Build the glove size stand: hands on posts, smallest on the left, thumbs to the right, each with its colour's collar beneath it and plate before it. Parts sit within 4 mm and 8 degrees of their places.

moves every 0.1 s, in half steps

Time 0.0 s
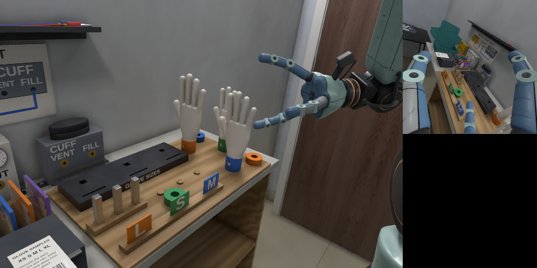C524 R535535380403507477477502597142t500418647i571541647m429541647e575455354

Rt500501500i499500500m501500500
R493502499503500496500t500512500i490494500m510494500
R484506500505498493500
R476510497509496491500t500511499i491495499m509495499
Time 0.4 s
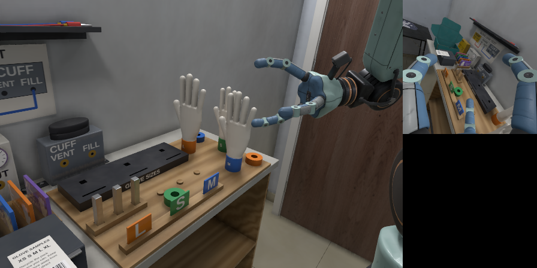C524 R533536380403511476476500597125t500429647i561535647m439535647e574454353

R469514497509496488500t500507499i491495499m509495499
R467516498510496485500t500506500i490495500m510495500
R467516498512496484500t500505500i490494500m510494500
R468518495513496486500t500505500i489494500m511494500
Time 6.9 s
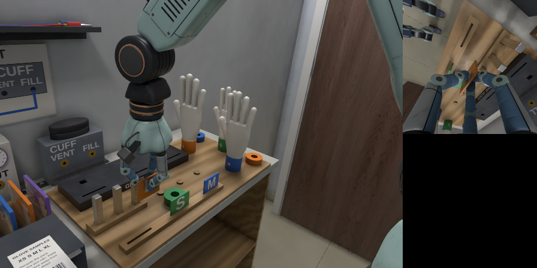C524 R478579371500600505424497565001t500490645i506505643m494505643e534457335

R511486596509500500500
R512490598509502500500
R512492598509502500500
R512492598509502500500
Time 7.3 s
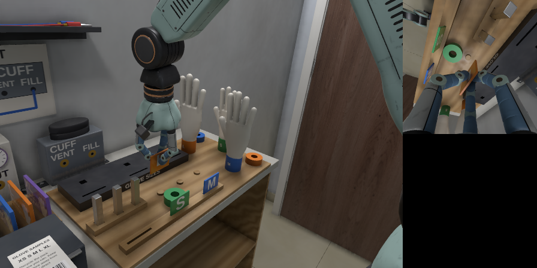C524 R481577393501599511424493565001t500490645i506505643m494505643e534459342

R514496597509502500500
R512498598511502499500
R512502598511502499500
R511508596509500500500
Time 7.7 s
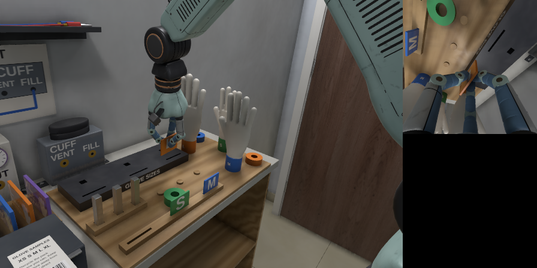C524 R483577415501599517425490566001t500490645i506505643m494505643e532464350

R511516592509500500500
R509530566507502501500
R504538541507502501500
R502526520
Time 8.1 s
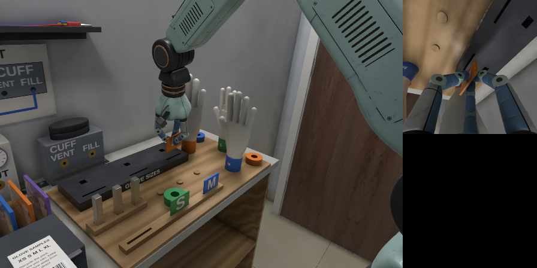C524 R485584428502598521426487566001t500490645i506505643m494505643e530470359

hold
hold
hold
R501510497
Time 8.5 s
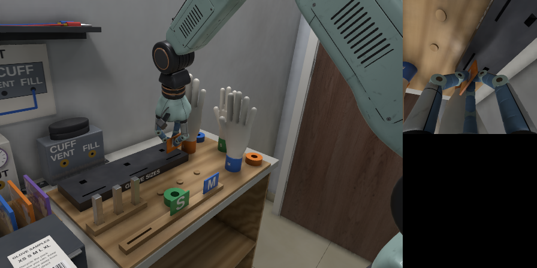C524 R485584428501598522426486566001t500490645i506505643m494505643e529471359

R502518495501498502500
R503518496
R502512499
R500510500
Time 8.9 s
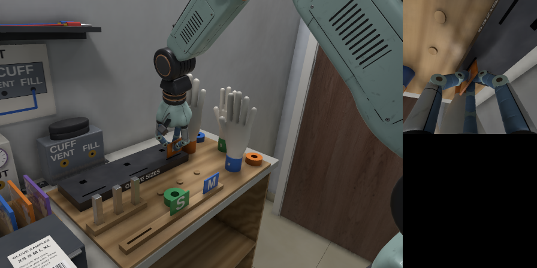C524 R486588427500597522425485565001t500490645i506505643m494505643e529472360

R500508500
R501504497
R502502495
R500502496495500496500
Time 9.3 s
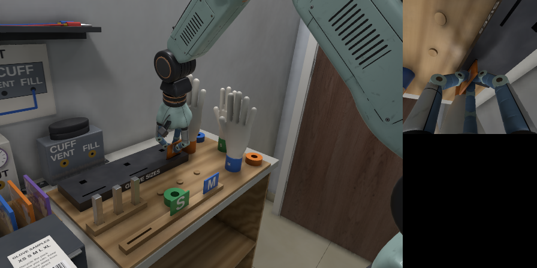C524 R486588427501598522425486565001t500490645i506505643m494505643e529472360

R496502497490500490500
R490504503484500484500
R486504508480500479500
R490506507481500485500
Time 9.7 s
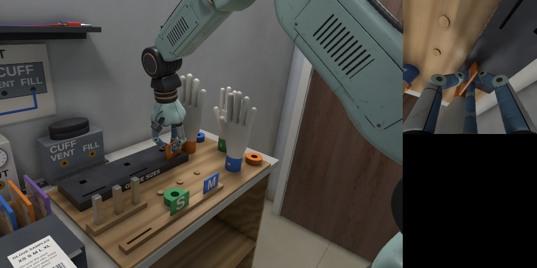C524 R484589427513599510425504566001t500490645i506505643m494505643e524478364

R497510506484500500500t500509495i492494494m508494494
R505512509482500512500t500503498i497498498m503498498
R507512510480500518500t500499500i501501500m499501500
R507510508486500512500t500497500i503502500m497502500
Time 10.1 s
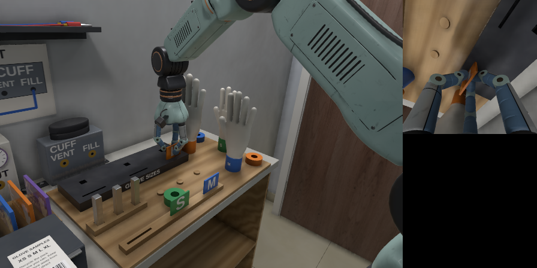C524 R485592429505600496424507565004t500488646i507506643m493506643e525483370

Rt500496500i503502500m497502500
hold
Rt500497500i502501501m497501501
Rt500497501i504501502m496501502
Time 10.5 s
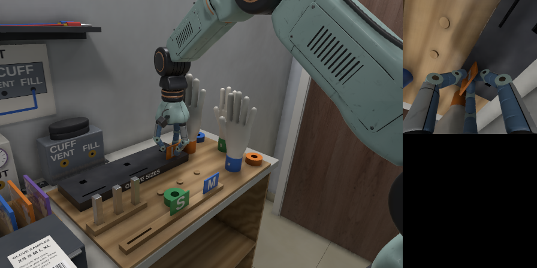C524 R485592429505600495424507565011t500485646i510508644m490508644e526484371

Rt500497501i505501503m495501503
R500496500t500497501i505501502m495501502
R500478500i504501501
R501456497t500498500i504502501m497502501
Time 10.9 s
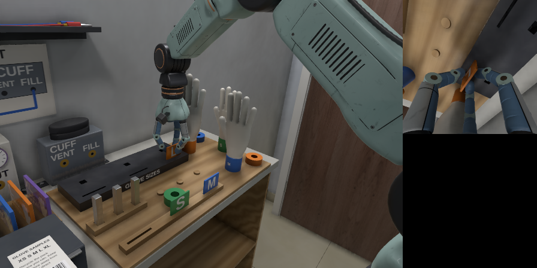C524 R485589429505600495424507565019t500481647i515509646m485509646e526483370

R512442489505500504500i503501501
R527440474510500506500
R543458449514498508500m499500500
R555482429516498512500m499500500
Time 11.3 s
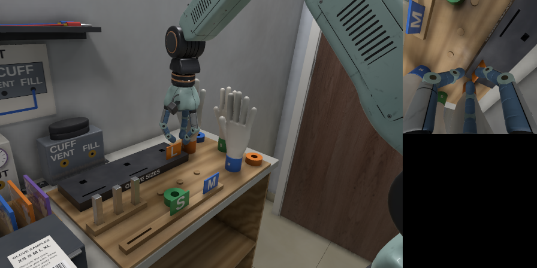C524 R492578421499600504424497564023t500480646i517510647m483510646e533469361

R559502420516500512500
R560514417516500512500
R558520418513498511500
R559520420513498511500
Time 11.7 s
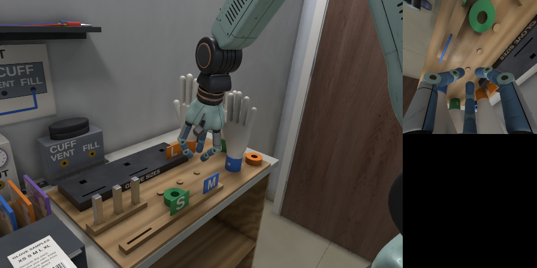C524 R504581403489598516424481562023t500480646i517510647m483510647e544456345

R553520435508500507500
R541520455504500503500
R522516477
hold
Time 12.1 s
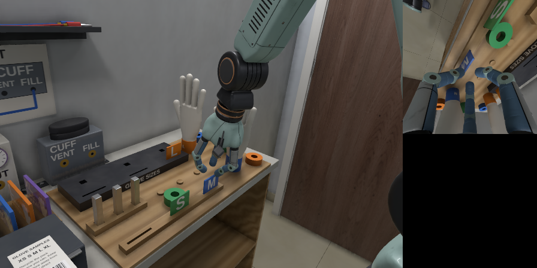C524 R512584395486597519425477561023t500480646i517510647m483510647e549452339

hold
hold
R500510500493500495500
R500522500484502488500t500505500i495498500m504498500
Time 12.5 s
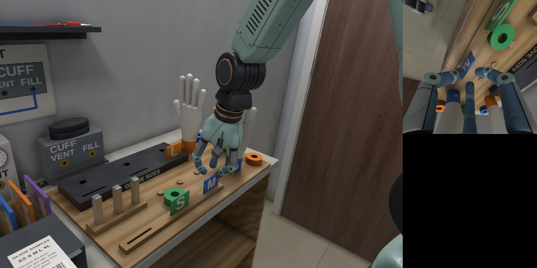C524 R512586395489598515424482562023t500480646i517510647m483510647e548453341

R498528501480502484500
R496532502480500484500m504498500
R499532503484500488500t500502499i496498498m503498498
R498528501489502492500t500507497i491494495m509495495
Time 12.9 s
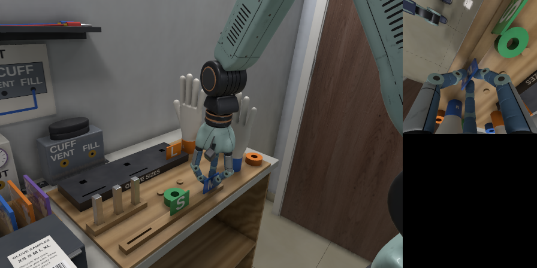C524 R512592395500600502424499564012t500486646i512507646m488507646e541459349

R500516500t500502499i496498498m503498498
Rt500506498i492495496m507495497
Rt500510495i489493493m511493494
R500502500t500512494i487491492m513492492
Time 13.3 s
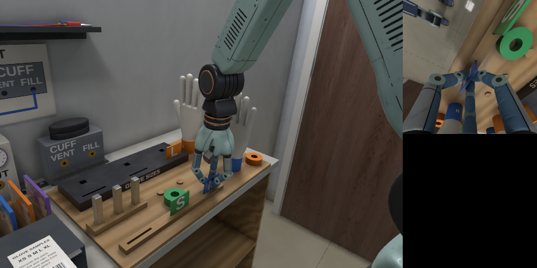C524 R512594395500600501424500565001t500489645i506504643m493505643e540460351

Rt500512493
R500500500m511492493
R500498500t500512494m512492493
R500492500m512492492
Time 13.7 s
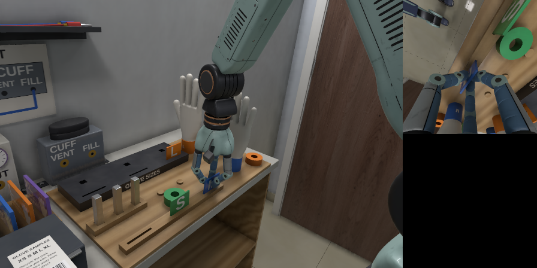C524 R512594395500600500424500565001t500489645i506504644m494504643e540460351

R498472501
R494454501502500499500
R471442505506500499500
R441442509509502500500
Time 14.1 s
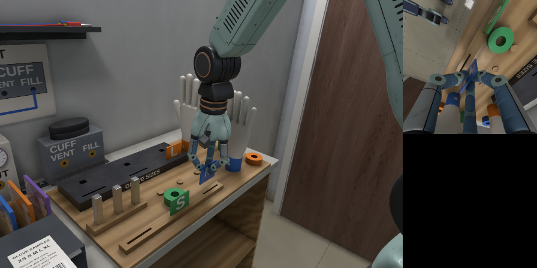C524 R507583396501600504424498565001t500489645i506504644m494504643e543457346

R415454515512502500500
R400470518512502500500t500512493i490491492
R395482521512502500500
R395490521513502502500
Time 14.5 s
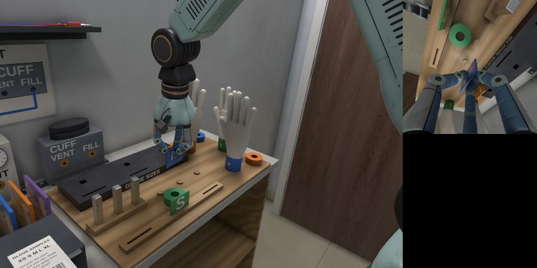C524 R485577400501599513425492566001t500489645i506504644m494504643e536459345

R394500519513502502500
R399510519513502502500
R424528514512502500500
R455542509510500501500
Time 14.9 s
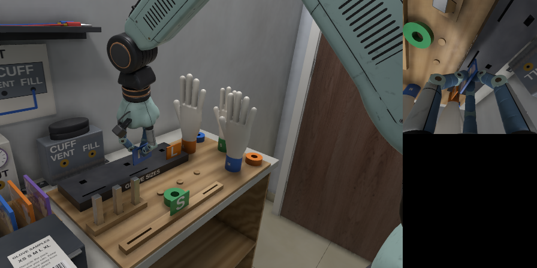C524 R466581404501598521426487566001t500489645i506504644m494504643e524467348

R480530504
Ri491491493
hold
R502502499
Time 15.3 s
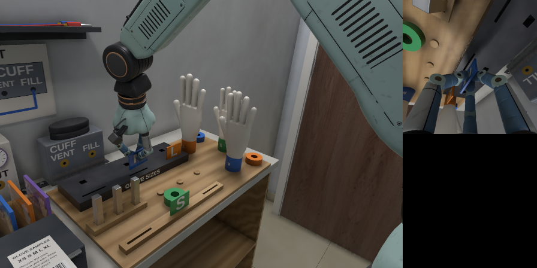C524 R465584404500597523426485565001t500489645i506504644m494504643e522470349

R500504500
R501514502501504502500
R503526501502506504500
R503522501
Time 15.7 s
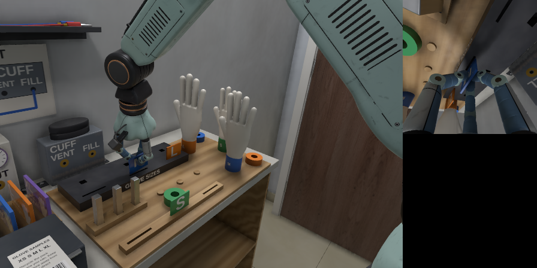C524 R465588404500597523428484567001t500489645i506504644m494504643e521471349

R503512501
R503506496m511491491
R502504495499500498500
R500504496497500495500i488492491m512492492
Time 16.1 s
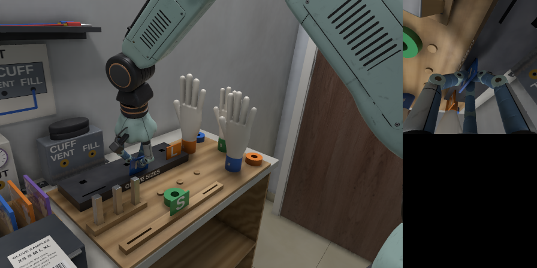C524 R465588404500597523428484567001t500489645i505504643m494504643e521471350

R495504498493500490500t500512494
R488506502483500482500
R485508506479500477500
R488510507481500485500
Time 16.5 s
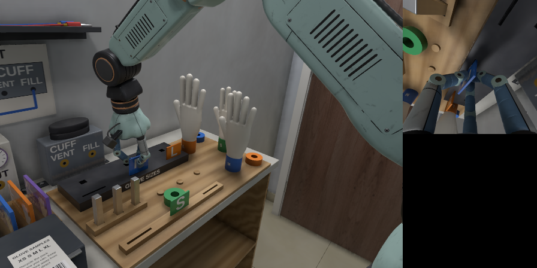C524 R464589404511598513427499568000t500489645i505504643m494504643e516477353

R496512505484500500500t500509495i491494494m509494494
R503516505481498511500t500503498i497498498m503498498
R507520508477498517500t500499500i501501500m499501500
R505516509484500513500t500497500i503502500m497501500
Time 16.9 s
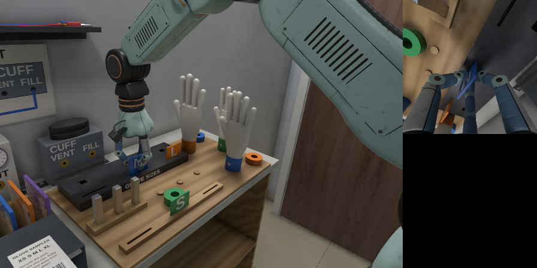C524 R464592406505600498426505567003t500488645i506505643m493505644e517481358

R503508505t500496500i503502500m496502500
hold
Ri503501500
Rt500498501i505502502m496502502
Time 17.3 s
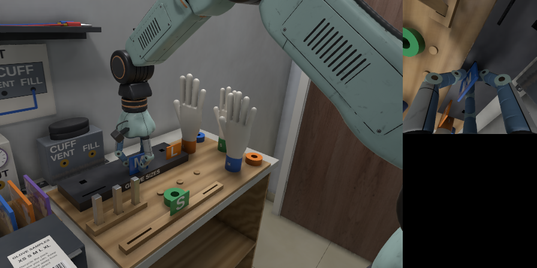C524 R464592406504600497426505567010t500484645i509507643m489507644e517481359

Rt500497501i506502502m496502502
R500498500i505502502m496502502
R500488500t500498501i504501502m497501502
R500478500t500504501i499499502m502499502
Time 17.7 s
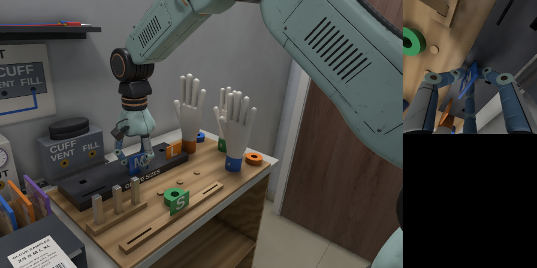C524 R465590406504600497426505567019t500482646i515509646m485509646e517480359

R500484500m502498501
R500494500t500501500i499499500m501499500
Rt500505498i493496497m507496497
Rt500506500i495497500m505497500
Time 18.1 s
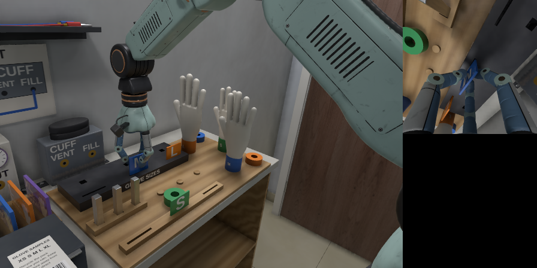C524 R465589406504600497426505567013t500485646i512507646m488507646e518479359

Rt500504500i497498500m504498500
Rt500498501i498498501m498501501
Ri496497500
hold
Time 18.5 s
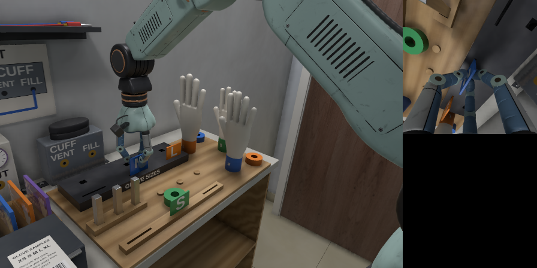C524 R465589406504600497426505567008t500486647i508505647m489506647e518479359

Ri495497500m499500500
Rt500505498i496498498m505497498
Rt500511495i490494493m512493493
Rt500516491i485490487m518490488
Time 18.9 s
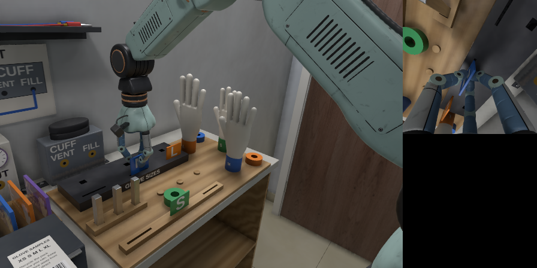C524 R465589406504600497426505567001t500488646i504504646m492505645e518479359

Rt500515492i484489487m517490488
hold
R500498500i485490489
R500492500i484490488m515491490
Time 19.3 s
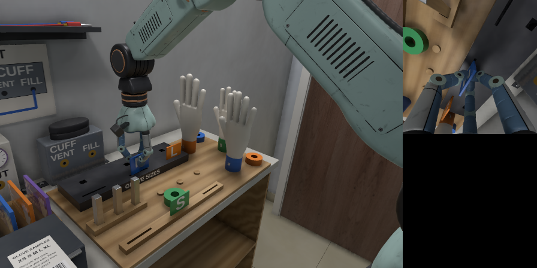C524 R465589406504600497426505567000t500489646i504503645m493504644e518479359

R500480500
R500470500503500501500
R501474497510500501500
R502486495519500501500
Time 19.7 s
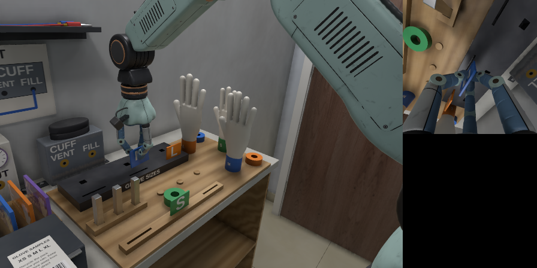C524 R465584406503600500426502567000t500489646i504504645m493504644e520476356

R502498492526500502500
R501504490527500504500
R501508493523500504500
R500508496518498504500
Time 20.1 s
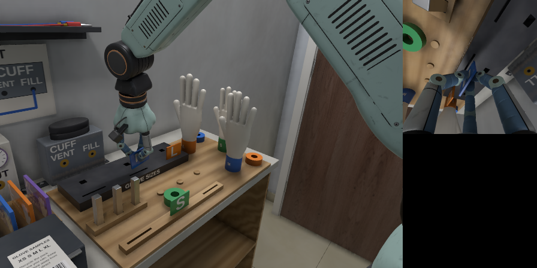C524 R465584405501598520426487566000t500489646i504504645m493504644e521471350

R499504498510498501500
hold
hold
R500508500495504503500
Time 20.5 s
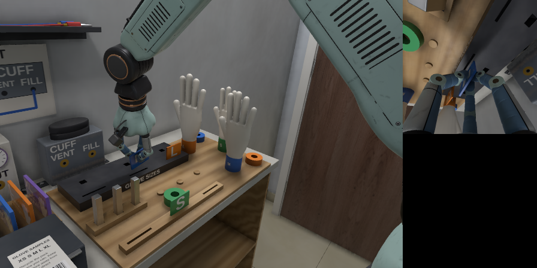C524 R465585404500597522426485566000t500489646i504504645m493504644e521470349

R499516498488506507500
R498516501
R500512500
R502510499
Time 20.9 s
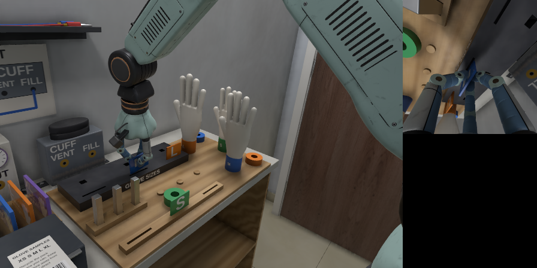C524 R465588404498598518428486568000t500489646i504504645m493504645e521472351

R502508499
R501506497
R502504495
R500504496496500497500
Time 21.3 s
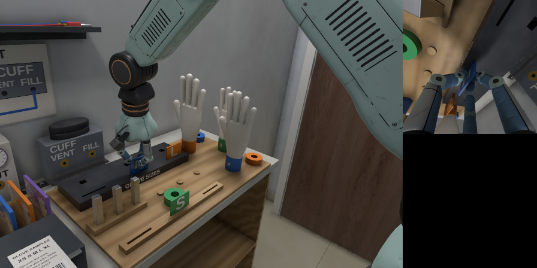C524 R465589403498598517428487568000t500489646i504504645m493504645e521472351

R496504497491500491500
R490504503483500482500
R486506508479500477500
R490510507481500485500
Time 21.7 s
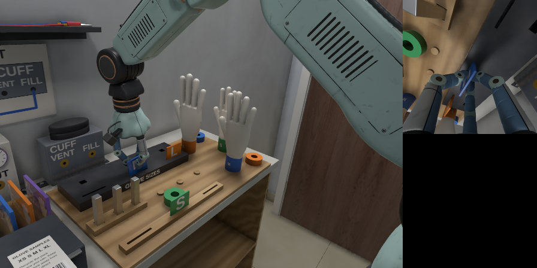C524 R463590404510599505427504569000t500489646i504504645m493504645e516479355

R498510505484500500500t500511495i488492492m512493493
R504510507482500512500t500504499i496497498m504498498
R506512511480498518500t500499500i501501500m499501500
R505508509486500512500t500497500i503502500m497501500
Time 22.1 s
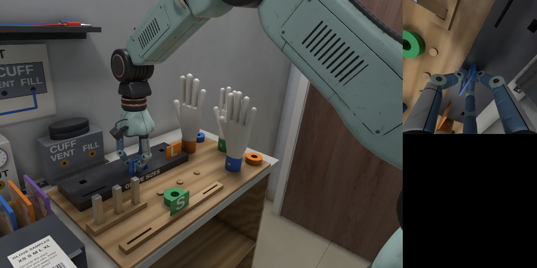C524 R464592406502600492427507568003t500488647i505505646m492506645e517482360

R502504504t500495499i504502499m496502499
Rt500492499i509504500m494503500
Rt500494500i509504501m494503501
Rt500498501m495502502
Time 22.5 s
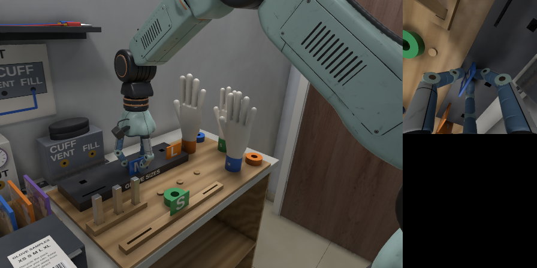C524 R464592406502600491427508568017t500481646i512508646m487508645e517482361

Ri504502501
R500496500m498501501
R500476500
R501454497t500499500i502500500m498501500
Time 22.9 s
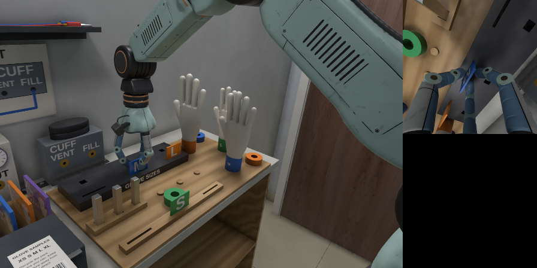C524 R464589406502600491427507568021t500481647i516510646m484509646e518481361

R507438487504498503500m499501500
R516434475507496505500
R537458455511498508500
R559490436511498508500
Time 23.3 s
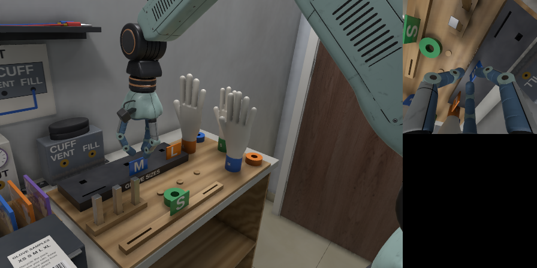C524 R470578398497600497426499567023t500480647i517510646m483510646e525469353

R571508430511496508500
R575514429513496507500
R576514427513498507500
R574514426510498506500
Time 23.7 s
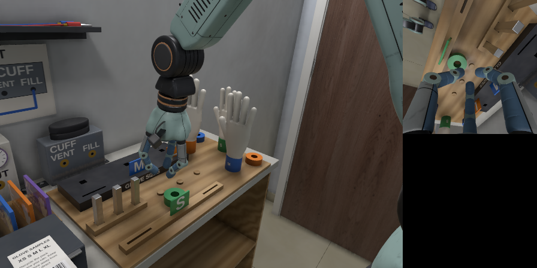C524 R484580385491599506424490565023t500480647i517510646m483510646e537457340

R562518434507498505500
R543520449505498504500
R521514472
R507504492
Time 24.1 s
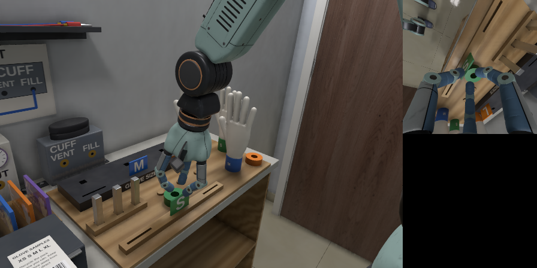C524 R494584373487599510424484563023t500480647i517510646m483510646e544452334

hold
hold
R498514501496500493500
R499526503492502489500t500505500i496498500m504498500
